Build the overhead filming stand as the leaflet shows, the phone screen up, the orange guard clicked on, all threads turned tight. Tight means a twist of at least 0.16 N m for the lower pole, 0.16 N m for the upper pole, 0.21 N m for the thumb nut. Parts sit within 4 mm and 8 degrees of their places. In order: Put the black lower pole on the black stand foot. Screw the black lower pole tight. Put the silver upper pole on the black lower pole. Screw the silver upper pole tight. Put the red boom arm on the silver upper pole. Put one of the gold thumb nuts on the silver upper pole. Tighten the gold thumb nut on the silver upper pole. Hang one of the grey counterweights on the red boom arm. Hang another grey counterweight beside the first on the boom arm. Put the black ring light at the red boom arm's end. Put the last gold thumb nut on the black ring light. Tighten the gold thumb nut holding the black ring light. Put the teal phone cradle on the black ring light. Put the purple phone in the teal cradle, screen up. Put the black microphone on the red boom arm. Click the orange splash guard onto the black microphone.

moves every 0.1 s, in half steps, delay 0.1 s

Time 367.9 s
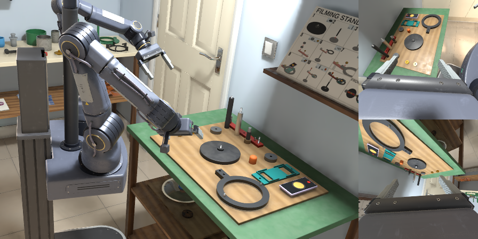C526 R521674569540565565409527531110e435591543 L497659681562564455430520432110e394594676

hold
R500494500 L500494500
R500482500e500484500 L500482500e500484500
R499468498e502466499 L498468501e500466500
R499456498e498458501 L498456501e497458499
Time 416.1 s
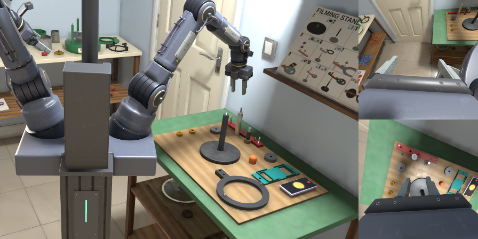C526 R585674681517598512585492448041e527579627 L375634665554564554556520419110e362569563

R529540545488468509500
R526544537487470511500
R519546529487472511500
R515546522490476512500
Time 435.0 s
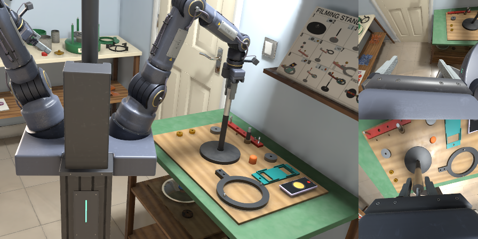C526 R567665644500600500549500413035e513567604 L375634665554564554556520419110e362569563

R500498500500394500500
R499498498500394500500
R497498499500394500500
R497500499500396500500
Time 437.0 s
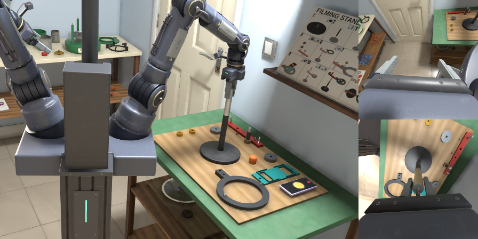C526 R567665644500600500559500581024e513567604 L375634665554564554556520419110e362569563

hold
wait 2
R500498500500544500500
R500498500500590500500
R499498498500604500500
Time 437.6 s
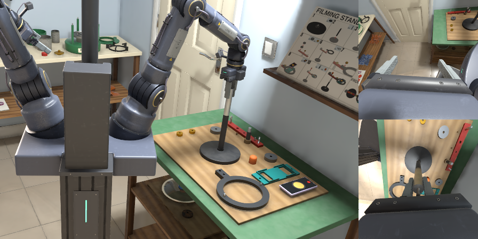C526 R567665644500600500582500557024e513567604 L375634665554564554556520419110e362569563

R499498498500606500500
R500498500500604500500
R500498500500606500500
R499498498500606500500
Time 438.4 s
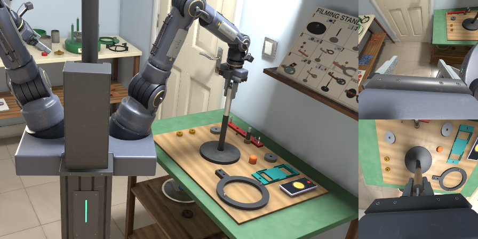C526 R567665644500600500554500416024e513567604 L375634665554564554556520419110e362569563

R499498498500606500500
R500498500500608500500
R500498500500608500500
R499498498500606500500
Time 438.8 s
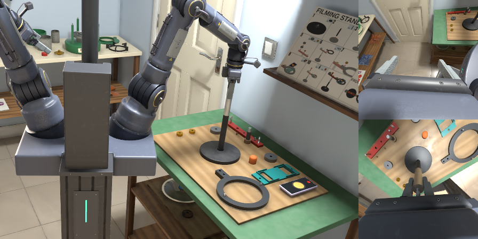C526 R567665644500600500475500403024e513567604 L375634665554564554556520419110e362569563

R499498498500604500500
R499498498500608500500
R499498498500608500500
R499498498500608500500
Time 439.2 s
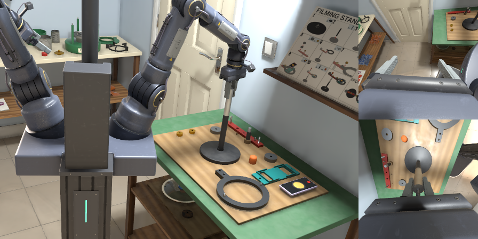C526 R567665644500600500414500450024e513567604 L375634665554564554556520419110e362569563

R500498500500606500500
R500498500500604500500
R499498498500604500500
R499498498500604500500
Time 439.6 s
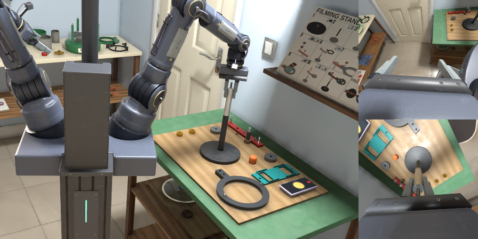C526 R567665644500600500404500527024e513567604 L375634665554564554556520419110e362569563

R499498498500600500511
R499498498500560500500
R500498500500522500500
hold
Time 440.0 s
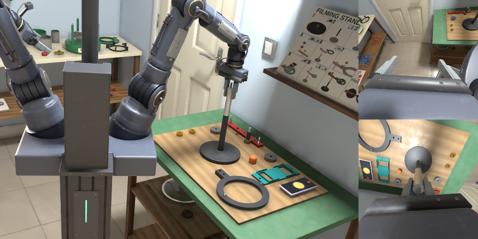C526 R567665644500600500428500569035e513567604 L375634665554564554556520419110e362569563

hold
hold
R499500498500454500500
R499500498500410500500
R499500498500396500500
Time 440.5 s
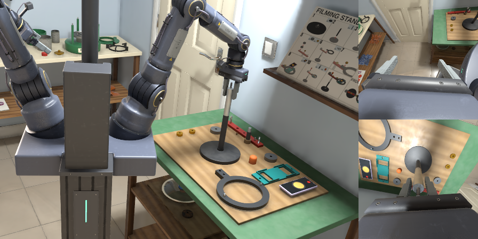C526 R567665645500600500414500550035e513567604 L375634665554564554556520419110e362569563

R497498499500394500500
R497498499500394500500
R499498498500394500500
R499500498500394500500
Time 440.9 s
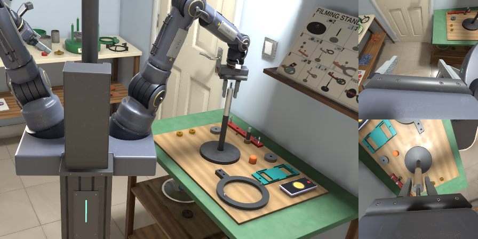C526 R567665644500600500404500473035e513567604 L375634665554564554556520419110e362569563

R500500500500396500500
R500498500500394500500
R499498498500396500500
R499498498500394500500
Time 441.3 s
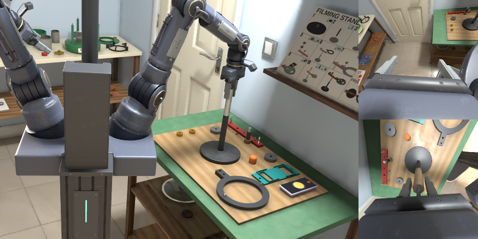C526 R567665645500600500452500412035e513567604 L375634665554564554556520419110e362569563

R499500498500396500500
R500500500500394500500
R498500501500394500500
R499498498500396500500
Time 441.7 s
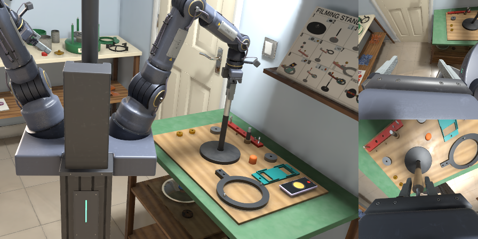C526 R567665645500600500529500404035e513567604 L375634665554564554556520419110e362569563

R499498498500394500500
R499498498500396500500
R499500498500394500500
R500500500500394500500
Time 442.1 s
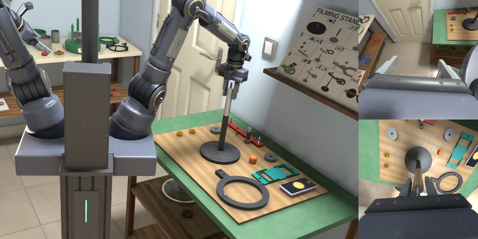C526 R567665644500600500589500455035e513567604 L375634665554564554556520419110e362569563

R500498500500396500500
R499498498500394500500
R499498498500394500500
R499500498500394500500
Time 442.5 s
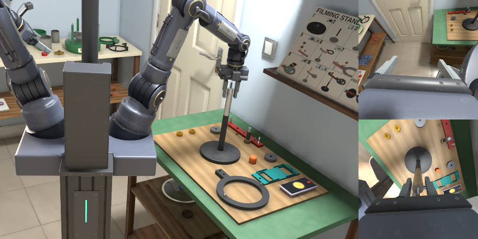C526 R567665644500600500595500532035e513567604 L375634665554564554556520419110e362569563

R499500498500394500500
R497498499500396500500
R497498499500394500500
R499500498502394499500
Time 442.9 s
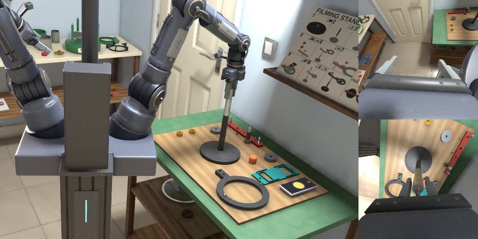C526 R567665644500600500543500590035e513567604 L375634665554564554556520419110e362569563

R499500498502402499500
R500498500500442500500
R500498500500478500500
hold
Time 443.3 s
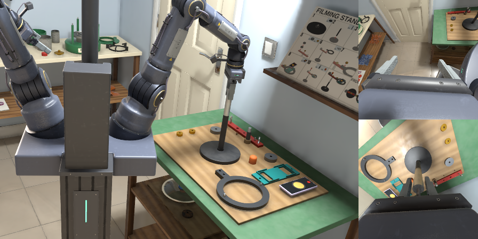C526 R567665645500600500488500599035e513567604 L375634665554564554556520419110e362569563

R499500498500502500465
hold
R499498498
hold
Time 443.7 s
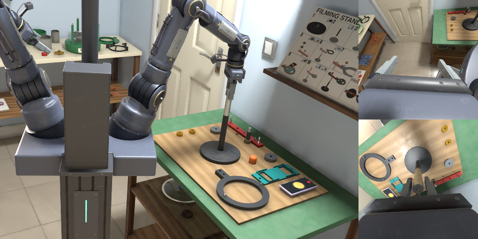C526 R567665644500600500488500599024e513567604 L375634665554564554556520419110e362569563

hold
hold
R499498498500544500500
R499498498500590500500
R500498500500606500500
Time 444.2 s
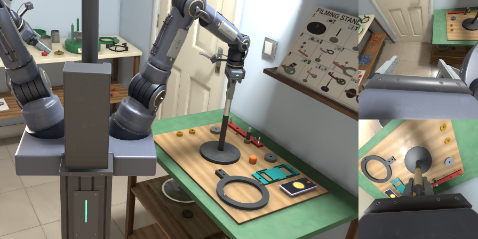C526 R567665644500600500511500599024e513567604 L375634665554564554556520419110e362569563

R500498500500604500500
R500498500500608500500
R499498498500608500500
R499498498500608500500
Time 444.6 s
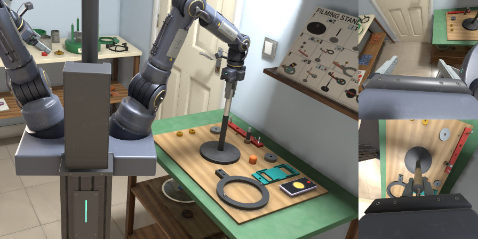C526 R567665644500600500579500561024e513567604 L375634665554564554556520419110e362569563

R500498500500606500500
R500498500500606500500
R500498500500608500500
R500498500500606500500
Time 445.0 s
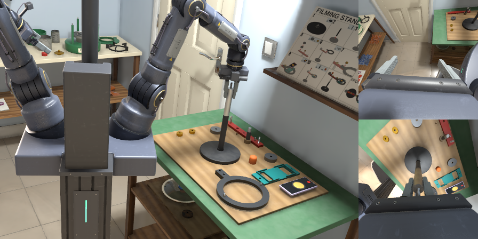C526 R567665644500600500599500484024e513567604 L375634665554564554556520419110e362569563

R500498500500606500500
R500498500500608500500
R500498500500608500500
R499498498500606500500
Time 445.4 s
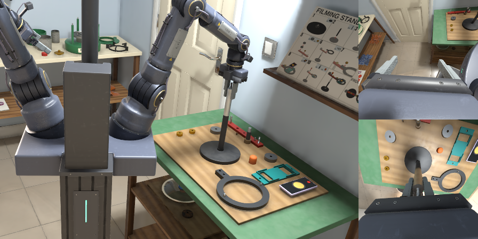C526 R567665644500600500557500418024e513567604 L375634665554564554556520419110e362569563

R499498498500608500500
R500498500500606500500
R500498500500606500500
R499498498500608500500
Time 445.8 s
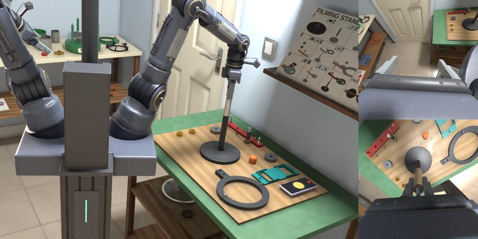C526 R567665644500600500480500402024e513567604 L375634665554564554556520419110e362569563

R499498498500608500500
R499498498500606500500
R500498500500604500500
R499498498500586500500
